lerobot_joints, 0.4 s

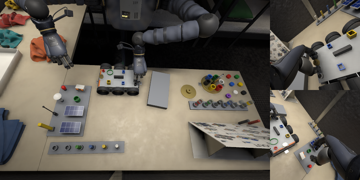R joints 98 77 -81 119 89 -69 20, 481 -291 243, -1 1 -100, 91 42 0, 25, tips 15 27 124, 24 67 125, 6 67 125, -10 40 66, -21 39 59. L joints 102 22 -115 125 52 -81 118, 448 41 81, 0 -1 -100, -99 -12 0, 32, tips 15 -23 124, 24 -70 125, 6 -70 125, -10 -41 63, -21 -39 58. Torso joints 700. Base. Camera 883 -7 744, -46 6 -89, 1 100 6
{"right_j1.pos": 98.5, "right_j2.pos": 76.7, "right_j3.pos": -80.7, "right_j4.pos": 118.9, "right_j5.pos": 88.9, "right_j6.pos": -69.3, "right_j7.pos": 19.5, "right_grip.pos": 26, "right_thumb_x.pos": 14.8, "right_thumb_y.pos": 27.0, "right_thumb_z.pos": 123.9, "right_index_x.pos": 23.7, "right_index_y.pos": 67.3, "right_index_z.pos": 125.0, "right_middle_x.pos": 6.3, "right_middle_y.pos": 67.2, "right_middle_z.pos": 125.1, "right_ring_x.pos": -9.7, "right_ring_y.pos": 39.8, "right_ring_z.pos": 66.0, "right_little_x.pos": -21.4, "right_little_y.pos": 38.8, "right_little_z.pos": 59.4, "left_j1.pos": 101.9, "left_j2.pos": 21.7, "left_j3.pos": -114.9, "left_j4.pos": 125.0, "left_j5.pos": 52.0, "left_j6.pos": -81.4, "left_j7.pos": 118.5, "left_grip.pos": 33, "left_thumb_x.pos": 15.3, "left_thumb_y.pos": -23.2, "left_thumb_z.pos": 124.5, "left_index_x.pos": 24.0, "left_index_y.pos": -69.9, "left_index_z.pos": 125.1, "left_middle_x.pos": 6.2, "left_middle_y.pos": -69.6, "left_middle_z.pos": 124.7, "left_ring_x.pos": -9.8, "left_ring_y.pos": -41.0, "left_ring_z.pos": 63.2, "left_little_x.pos": -21.2, "left_little_y.pos": -39.3, "left_little_z.pos": 58.0, "t1.pos": 700.4, "forward.pos": 0.0, "left.pos": 0.0, "turn_left.pos": 0.0}

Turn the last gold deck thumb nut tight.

{"right_j1.pos": 98.5, "right_j2.pos": 76.7, "right_j3.pos": -80.7, "right_j4.pos": 118.9, "right_j5.pos": 88.8, "right_j6.pos": -69.3, "right_j7.pos": 19.6, "right_grip.pos": 26, "right_thumb_x.pos": 14.9, "right_thumb_y.pos": 27.3, "right_thumb_z.pos": 123.9, "right_index_x.pos": 23.7, "right_index_y.pos": 66.9, "right_index_z.pos": 125.0, "right_middle_x.pos": 6.2, "right_middle_y.pos": 67.3, "right_middle_z.pos": 125.1, "right_ring_x.pos": -9.7, "right_ring_y.pos": 39.9, "right_ring_z.pos": 66.1, "right_little_x.pos": -21.0, "right_little_y.pos": 39.2, "right_little_z.pos": 59.5, "left_j1.pos": 97.8, "left_j2.pos": 9.5, "left_j3.pos": -109.5, "left_j4.pos": 109.9, "left_j5.pos": 73.8, "left_j6.pos": -103.0, "left_j7.pos": 152.2, "left_grip.pos": 26, "left_thumb_x.pos": 15.3, "left_thumb_y.pos": -28.2, "left_thumb_z.pos": 124.5, "left_index_x.pos": 24.0, "left_index_y.pos": -65.9, "left_index_z.pos": 126.1, "left_middle_x.pos": 6.2, "left_middle_y.pos": -65.7, "left_middle_z.pos": 125.7, "left_ring_x.pos": -9.8, "left_ring_y.pos": -41.0, "left_ring_z.pos": 65.2, "left_little_x.pos": -21.3, "left_little_y.pos": -39.3, "left_little_z.pos": 60.0, "t1.pos": 700.7, "forward.pos": -0.1, "left.pos": 0.0, "turn_left.pos": 0.0}
